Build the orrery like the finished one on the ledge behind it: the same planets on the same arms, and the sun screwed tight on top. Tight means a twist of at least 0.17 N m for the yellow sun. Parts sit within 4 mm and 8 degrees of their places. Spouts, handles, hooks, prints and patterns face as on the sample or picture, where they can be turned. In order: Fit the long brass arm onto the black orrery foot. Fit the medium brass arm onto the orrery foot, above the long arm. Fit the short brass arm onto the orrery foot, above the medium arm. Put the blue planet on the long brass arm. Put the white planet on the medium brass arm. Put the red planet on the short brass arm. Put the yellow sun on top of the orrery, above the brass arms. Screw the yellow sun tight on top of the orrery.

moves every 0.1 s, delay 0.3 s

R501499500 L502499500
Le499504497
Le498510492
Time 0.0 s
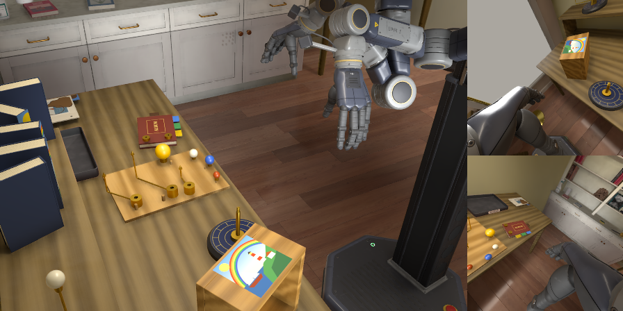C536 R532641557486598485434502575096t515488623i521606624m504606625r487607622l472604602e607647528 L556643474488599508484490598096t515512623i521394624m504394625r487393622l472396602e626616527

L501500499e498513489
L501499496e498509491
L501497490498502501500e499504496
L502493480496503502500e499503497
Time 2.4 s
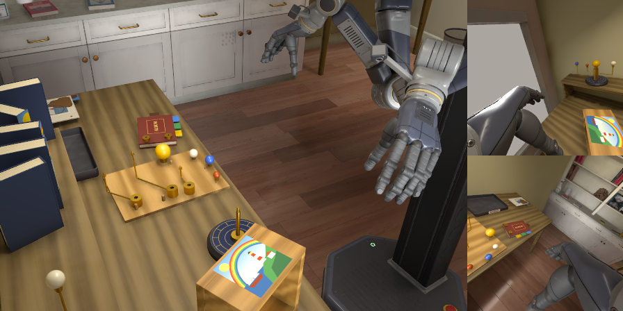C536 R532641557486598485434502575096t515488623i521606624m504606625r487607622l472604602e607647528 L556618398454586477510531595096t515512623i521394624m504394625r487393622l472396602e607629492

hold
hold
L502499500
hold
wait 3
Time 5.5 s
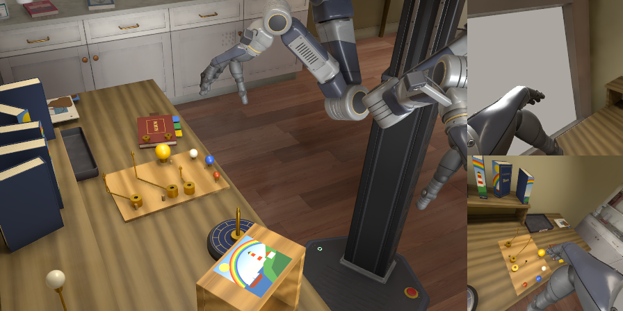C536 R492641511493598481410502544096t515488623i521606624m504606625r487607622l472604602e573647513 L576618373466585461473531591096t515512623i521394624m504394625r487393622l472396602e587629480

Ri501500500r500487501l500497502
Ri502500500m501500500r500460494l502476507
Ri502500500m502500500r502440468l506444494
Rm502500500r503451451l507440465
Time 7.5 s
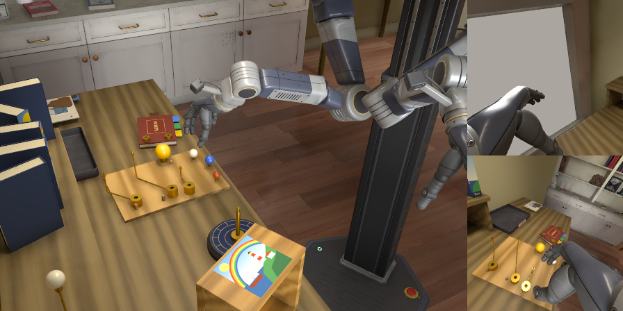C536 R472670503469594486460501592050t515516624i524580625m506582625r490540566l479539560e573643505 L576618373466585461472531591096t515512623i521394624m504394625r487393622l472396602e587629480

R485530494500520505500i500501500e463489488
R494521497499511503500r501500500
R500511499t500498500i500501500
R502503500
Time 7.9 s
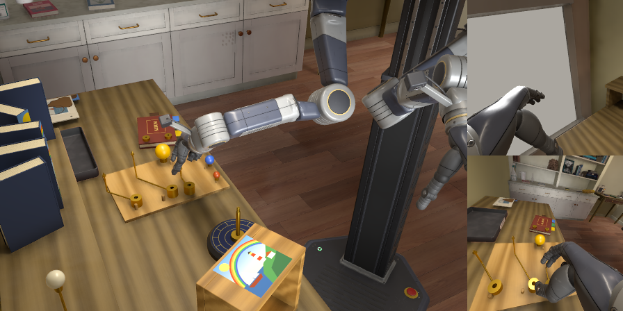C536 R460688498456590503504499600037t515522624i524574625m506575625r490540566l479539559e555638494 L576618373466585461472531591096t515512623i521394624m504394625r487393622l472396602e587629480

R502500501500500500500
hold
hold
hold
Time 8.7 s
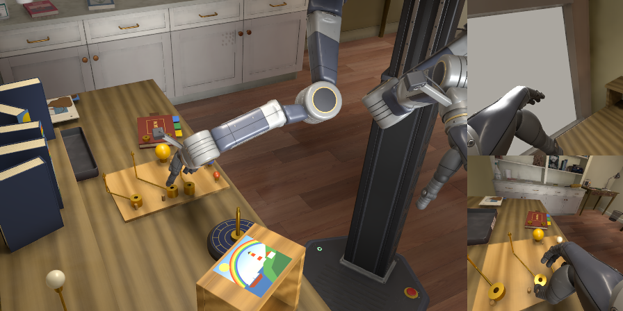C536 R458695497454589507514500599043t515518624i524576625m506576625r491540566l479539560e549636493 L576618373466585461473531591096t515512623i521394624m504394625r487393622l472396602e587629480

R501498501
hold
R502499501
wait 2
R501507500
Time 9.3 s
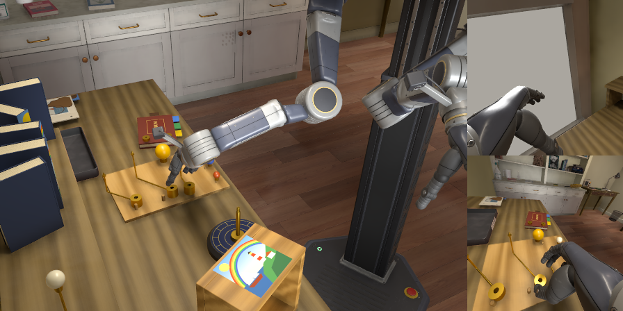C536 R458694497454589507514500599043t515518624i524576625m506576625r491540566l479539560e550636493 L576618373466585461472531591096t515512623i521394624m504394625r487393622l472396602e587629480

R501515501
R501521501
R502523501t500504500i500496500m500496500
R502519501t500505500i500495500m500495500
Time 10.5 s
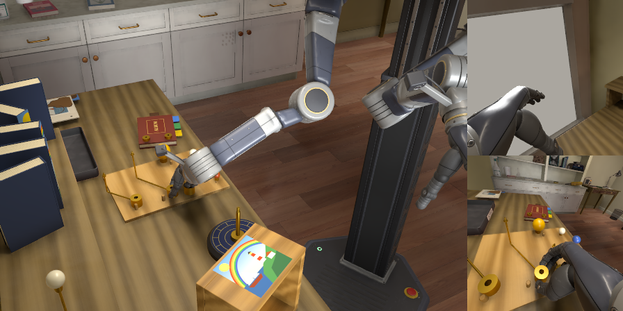C536 R458707497454589507514500599026t515525625i524567626m506565625r491540566l479539560e546637495 L576618373466585461472531591096t515512623i521394624m504394625r487393622l472396602e587629480

Rt501519495i499491498m500494497r500500497l500500497
Rt501516496l501500497
Rt501516495i499490497m500492496r500500497
Rm499493497r500500497l501501498
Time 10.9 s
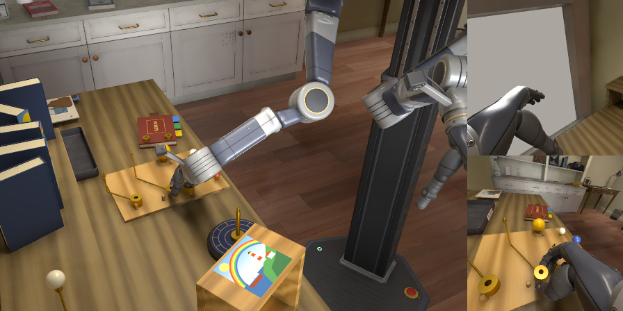C536 R458707497454589507514500599024t515526624i524566626m506564625r491540565l478539559e546637495 L576618373466585461472531591096t515512623i521394624m504394625r487393622l472396602e587629480

Rl500500498
R501497500t502516496r499500497l500500498
R501490500t503516496l500500498
R502481500r500501497l500501498
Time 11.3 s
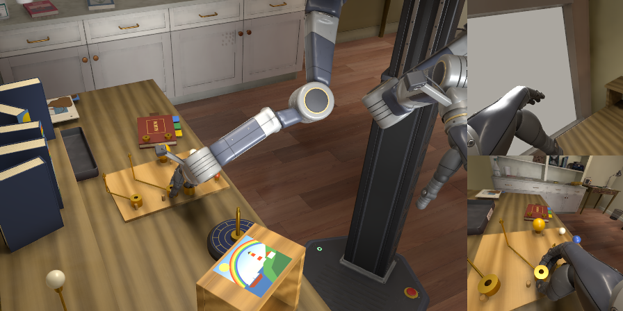C536 R458707497454589507514500599022t514527624i524566625m506564625r491540561l479540555e546637495 L576618373466585461473531591096t515512623i521394624m504394625r487393622l472396602e587629480

R505475497500498501500t504518495i498490497m500492497l500501498e514498495
R510473494500494501500t504521494i498488497r500501498l500501498
R514474490500483501500t503523493i498487496m500491497l500501498
R517477488501472501500r499501499
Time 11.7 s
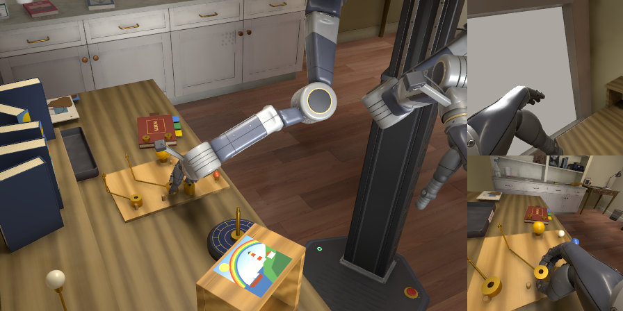C536 R458702497455589507514500599022t514527624i524566625m505563624r490540558l479541553e547637495 L576618373466585461473531591096t515512623i521394624m504394625r487393622l472396602e587629480

R519478486501467501500i498486495m500490496
R518478486500466502500t504522493r500502499
R517478486500466502500e521519550
R517478486500466502500e510517554
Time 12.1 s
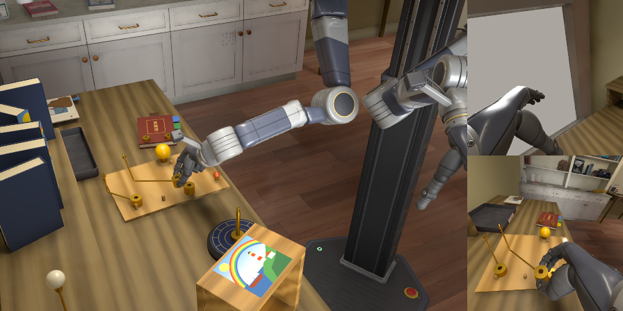C536 R465691490455589490477499597022t514528624i524566626m506563625r490542557l478542551e566644504 L576618373466585461472531591096t515512623i521394624m504394625r487393622l472396602e587629481

R517479485500466502500e494516562
R516478485500466502500e473513571
R515479485499468501500e454506572
R514481486499471501500e450497562
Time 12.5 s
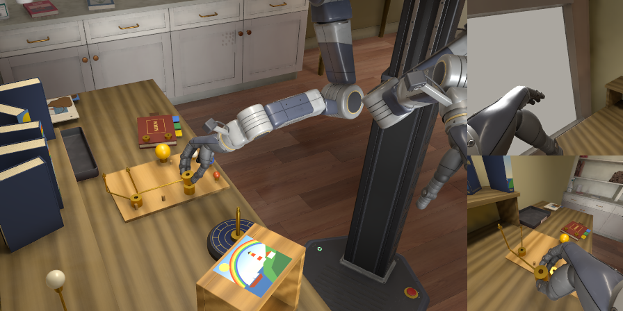C536 R472683484462588470436498577022t515527624i524566625m506563625r490543556l478542551e571651522 L576618373466585461473531591096t515512623i521394624m504394625r487393622l472396602e587629480

R516483488500471500500
R517481485499468500500
R517480485499467501500e470487534
R517479485499466501500e467484529
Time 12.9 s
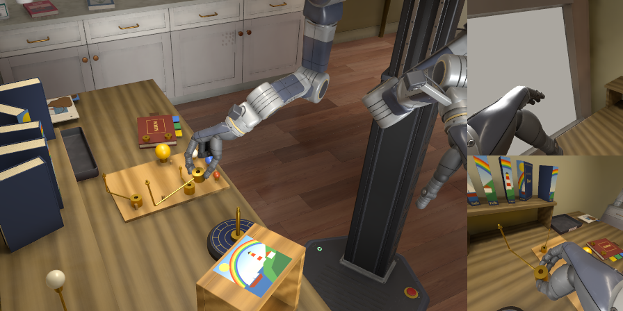C536 R480674475481587454406497534022t515527624i524565625m506563625r490543556l478542551e551652557 L576618374466585461473531591096t515512623i521394624m504394625r487393622l472396602e587629480

R516479484498466500500e464481524
R515479483498466500500e457477520
R515479483498467500500e450470517
R516479482498467500500
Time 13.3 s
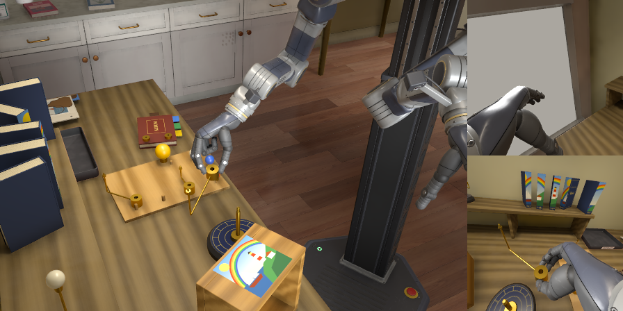C536 R487667469503587450401497489022t515527624i524565625m506563625r490543556l478542551e541647567 L576618373466585461473531591096t515512623i521394624m504394625r487393622l472396602e587629480

R515481482498468500500
R515486482498470500500
R512499484498475500500e478487489
R510518487498482499500e495504486
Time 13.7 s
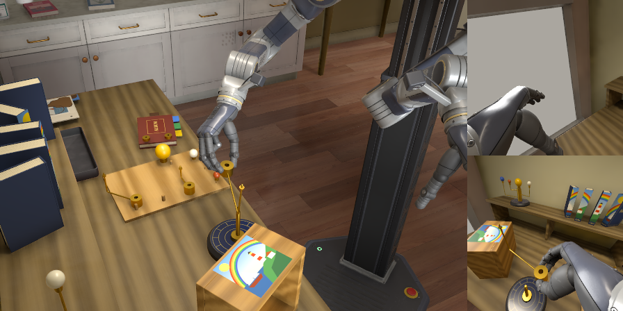C536 R495659461527586457419496441022t515527624i524565625m506563625r490543556l478542551e520635574 L576618373466585461473531591096t515512623i521394624m504394625r487393622l472396602e587629480

R508534492499489499500
R505541496m500491497
R503536499
R502525501
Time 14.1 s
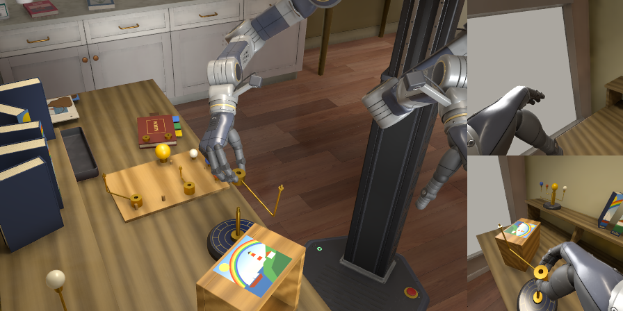C536 R501665454541585468445495417022t515527624i524565625m506563625r490543556l478542551e509628570 L576618373466585461473531591096t515512623i521394624m504394625r487393622l472396602e587629480

R501513501
hold
hold
hold
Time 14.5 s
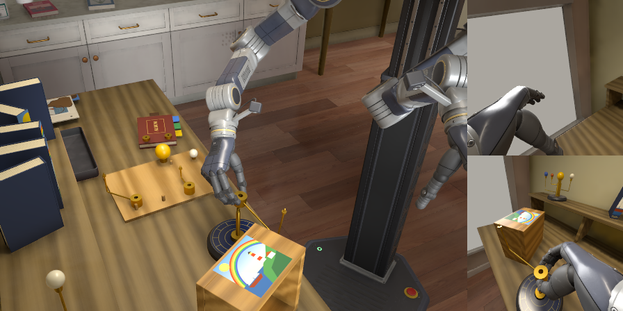C536 R501677454542585468445495417022t515527624i524565625m506563625r490543556l478542551e512632569 L576618373466585461473531591096t515512623i521394624m504394625r487393622l472396602e587629480

hold
hold
R502497500
hold
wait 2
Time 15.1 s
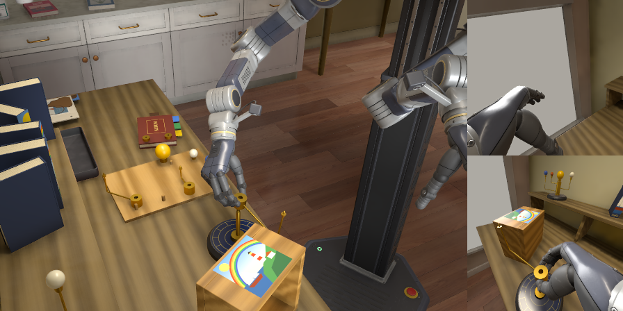C536 R501677454541585468445495417022t515527624i524565625m506563625r490543556l478542551e512632569 L576618373466585461473531591096t515512623i521394624m504394625r487393622l472396602e587629480

Rt505523492i498486495
hold
hold
R499501501496499495500
R497504502494499491500
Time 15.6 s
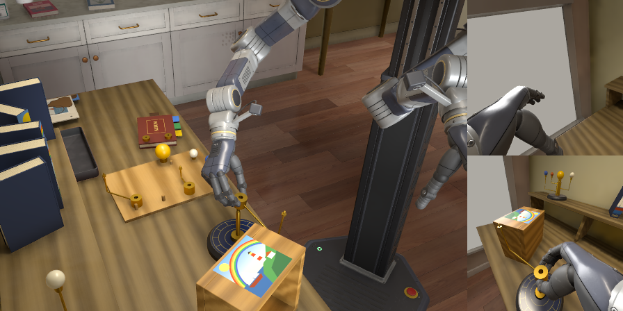C536 R501677453541585468445495417022t515527624i524566625m506563625r490543556l478542551e512632569 L576618373466585461473531591096t515512623i521394624m504394625r487393622l472396602e587629480

R496506502495501492500
R499507501496501495500
R501508501
R502509501
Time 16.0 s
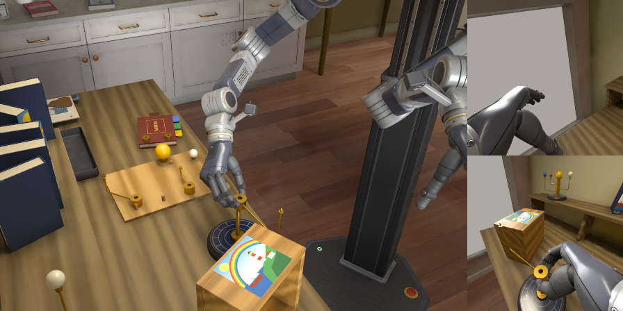C536 R501678454547581464445495416022t515527624i524566625m506563625r490543556l478542551e513633569 L576618373466585461473531591096t515512623i521394624m504394625r487393622l472396602e587629480

R502513501
R502518501
R501523500
R501526500
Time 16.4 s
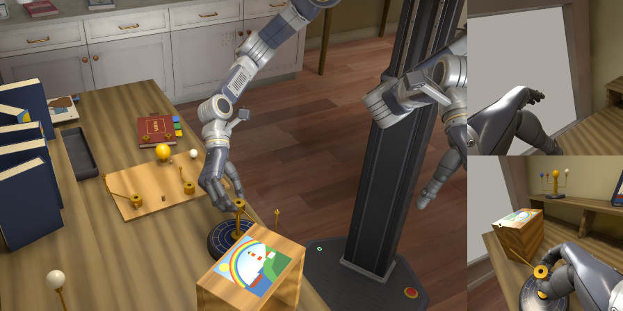C536 R500682454550577461444495417022t515527624i524566625m506563625r490543556l478542551e516635568 L576618373466585461473531591096t515512623i521394624m504394625r487393622l472396602e587629480

R502526501
R502523501
R502516500
R501510500
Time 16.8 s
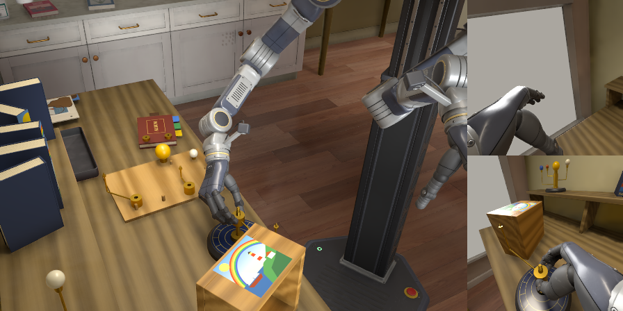C536 R500693454551577461444495417022t515527624i524566625m506563625r490543556l478542551e519639565 L576618373466585461473531591096t515512623i521394624m504394625r487393622l472396602e587629480

R501504501
hold
hold
hold
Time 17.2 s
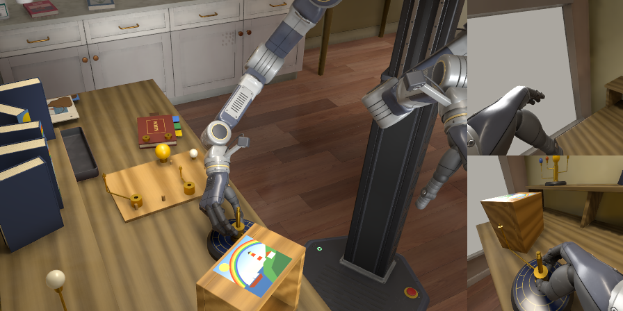C536 R500701454551577461444495417022t515527624i524566625m506563625r490543556l478542551e523642562 L576618373466585461473531591096t515512623i521394624m504394625r487393622l472396602e587629480

Rt502511497i499492498m500496498
R501498500t500501500i500500501m500499500
Rt500499500i500502500m500502500
R502498500t500498500i500503499m500503500
R502498500t500497500i500504499m500504500
R502497500t500493500i500507500m500509500r500499502l500499501
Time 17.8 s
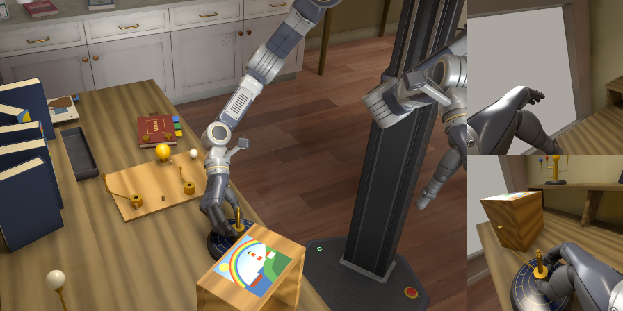C536 R500701454550577461444495417024t515526624i524567626m506564625r490543556l478542551e522642562 L576618373466585461473531591096t515512623i521394624m504394625r487393622l472396602e587629480

R501492501t500494500m500509500r500497503l501497503
R501484501501500501500t500497500i499502500m500505500r500498506l501498505e489492507
R501472501502501502500t500498500i499502500m500503500r500499504l500499503
R502462501503503503500l500500502
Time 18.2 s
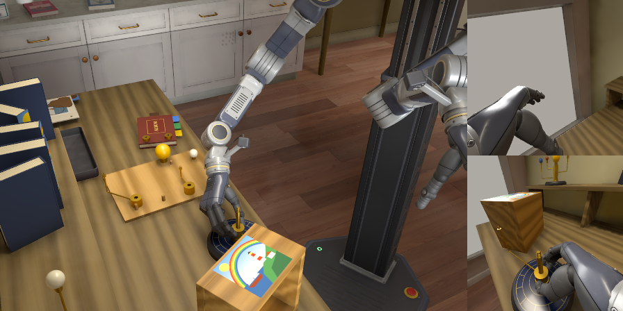C536 R500701454551577461444495417033t515522624i524572625m506569625r490543556l478541551e522642562 L576618373466585461473531591096t515512623i521394624m504394625r487393622l472396602e587629480

R503455503504504503500r500500502l500500502
R504452506505504503500
R508457515505504503500r500500502
R510466524504504503500r500500502l501500502
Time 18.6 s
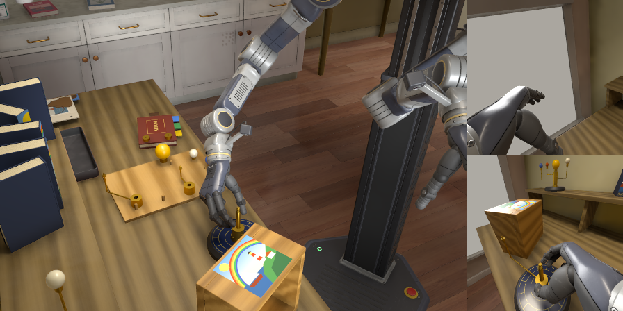C536 R500690454548580462443495418042t515518624i523575625m506576625r490540562l478539556e517636567 L576618373466585461473531591096t515512623i521394624m504394625r487393622l472396602e587629480

R512475529504503502500r500500502
R512481529503503501500r500500502l500500502
R509488522503502501500l500500501
R506493514502501501500
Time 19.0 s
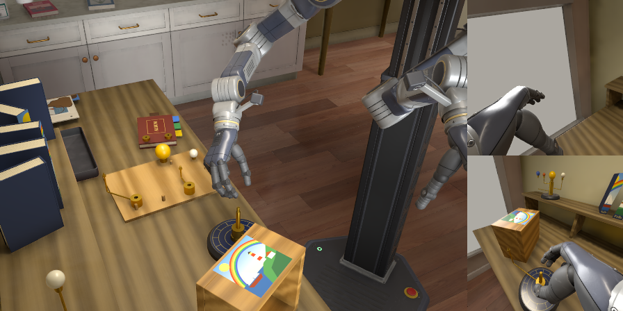C536 R502672460541584465438498422043t515518624i523576625m506576625r490540564l478539558e515630576 L576618373466585461473531591096t515512623i521394624m504394625r487393622l472396602e587629480

R504496506
hold
hold
R501500501
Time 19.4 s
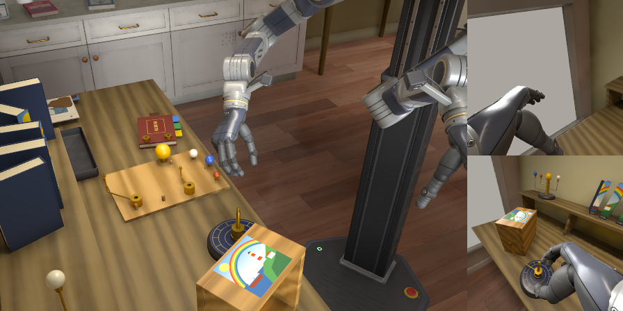C536 R506666470538587467435499424043t515518624i523576625m506576625r490540566l479539559e520628584 L576618374466585460473531591096t515512623i521394624m504394625r487393622l472396602e587629480

hold
hold
R501500501
R501503503501501500500
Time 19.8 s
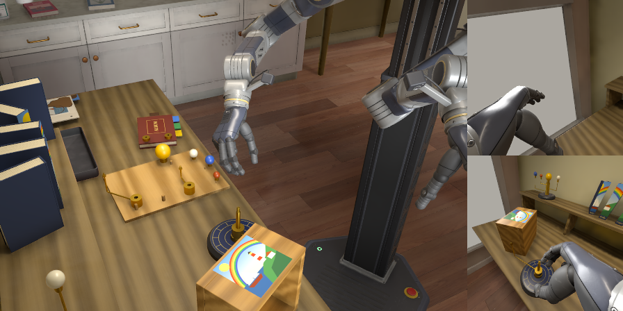C536 R506666471538587467435500424043t515518624i523576625m506576625r490540566l479539559e520628584 L576618373466585461472531591096t515512623i521394624m504394625r487393622l472396602e587629480

R500507505501502499500
R500510508502503498500e513507502
R500513511502504498500e519510502
R500517514503505498500e522511502
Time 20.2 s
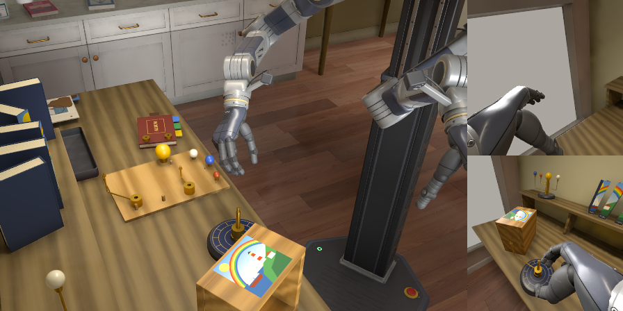C536 R506667471538587468435501424043t515518624i523576625m506576625r490540566l479539559e521628585 L576618373466585461473531591096t515512623i521394624m504394625r487393622l472396602e587629480

R500519515503505497500e524513501
R502521514503506496500e528514499
R504522514503506496500e531515497
R505522513503506496500e533516494
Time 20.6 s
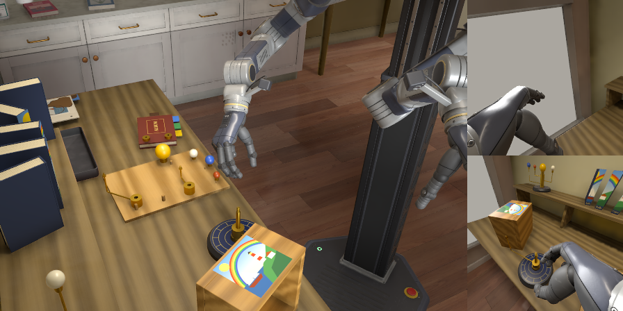C536 R505674477539586468430506429043t515518624i523576625m506576625r490540566l479539559e531633586 L576618373466585461473531591096t515512623i521394624m504394625r487393622l472396602e587629480

R505521510502506496500e534517490
R505519507501506496500e534516485
R505517503501505496500e533516481
R504515500501505497500e531516476
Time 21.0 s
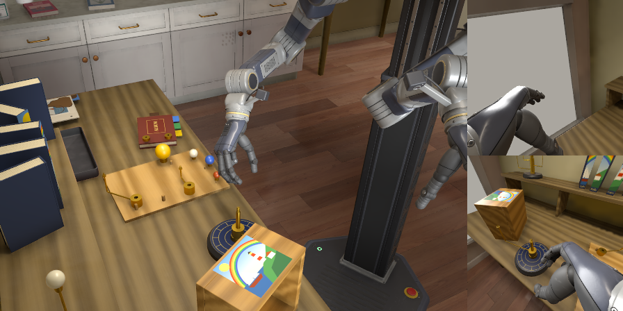C536 R507684482542585468424513436043t515518624i523576625m506576625r490540566l479539559e546640584 L576618373466585461473531591096t515512623i521394624m504394625r487393622l472396602e587629480

R502511496500505498500e529516472
R498508493499504498500e524514469
R493504490498504499500e519513466
R488501489498504501500e514511464
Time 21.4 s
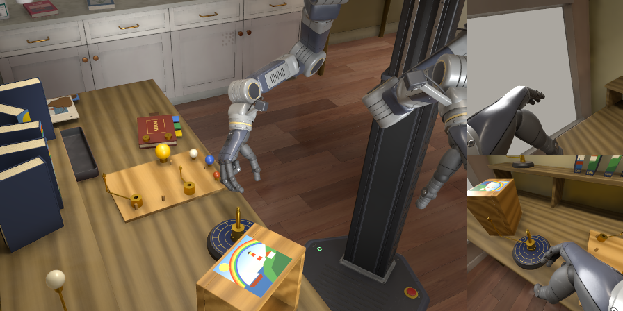C536 R508690483544583465420517442043t515518624i523576625m506576625r490540566l479539559e557645577 L576618373466585461472531591096t515512623i521394624m504394625r487393622l472396602e587629480

R483497489498503502500e508510464
R479494490498503503500e502508464
R475493492499503504500e498507466
R472490494499503505500e493505469
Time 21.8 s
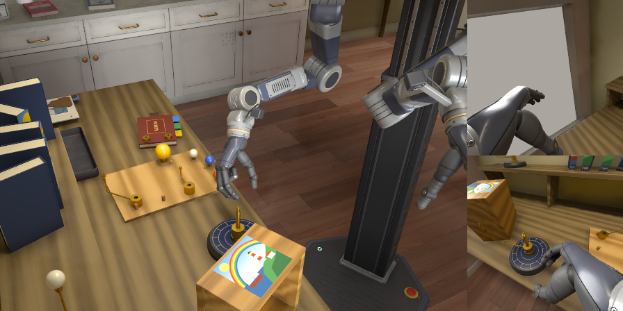C536 R504692478542581460417516447043t515518624i523576625m506576625r490540566l479539559e566652559 L576618373466585461472531591096t515512623i521394624m504394625r487393622l472396602e587629480

R470488497500502505500
R469488500500502506500
R470488503500502506500
R472488506501502505500e485500483
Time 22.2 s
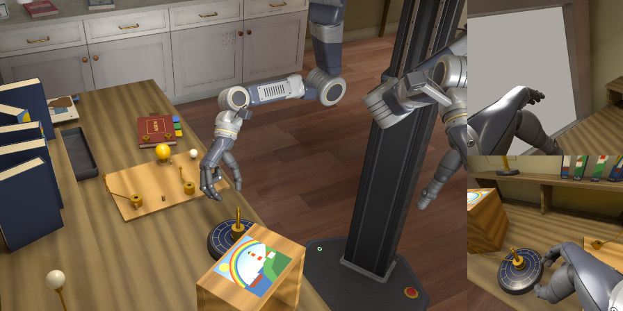C536 R493690475536583457414511450043t515518624i523576625m506576625r490540566l479539559e565654548 L576618373466585461472531591096t515512623i521394624m504394625r487393622l472396602e587629480

R474488507502502505500e484499487
R476490508502502505500e486499490
R481491506501502504500e488499492
R485492506501501503500e490500494
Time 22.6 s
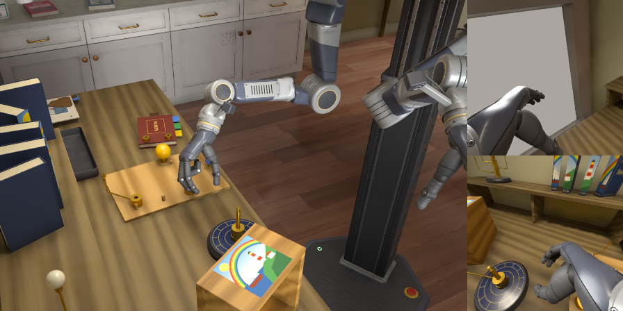C536 R480685476528585456412505452043t515518624i523576625m506576625r490540566l479539559e559654539 L576618373466585461473531591096t515512623i521394624m504394625r487393622l472396602e587629480

R491494505501501502500
R495497503
hold
R501499501
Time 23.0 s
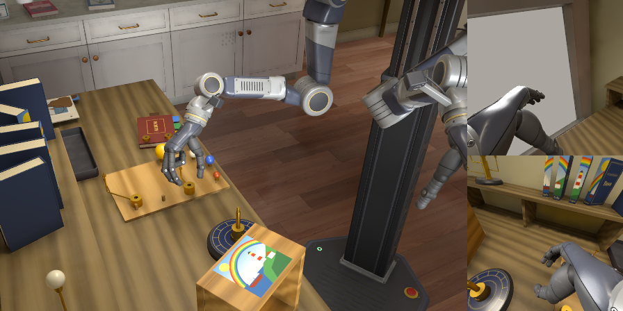C536 R469681479522588458411501455043t515518624i523576625m506576625r490540566l479539559e553654535 L576618373466585461473531591096t515512623i521394624m504394625r487393622l472396602e587629480

hold
hold
R493501502
R482504504
R469508507
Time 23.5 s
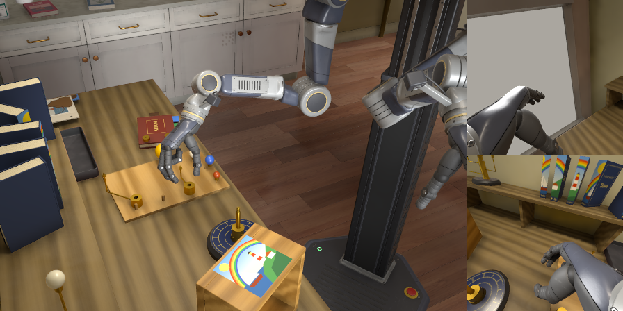C536 R468680480521588458411500455043t515518624i523576625m506576625r490540566l479539559e553654535 L576618373466585461472531591096t515512623i521394624m504394625r487393622l472396602e587629480

R459511510500500501500
R451513512
R448514513
R455514512
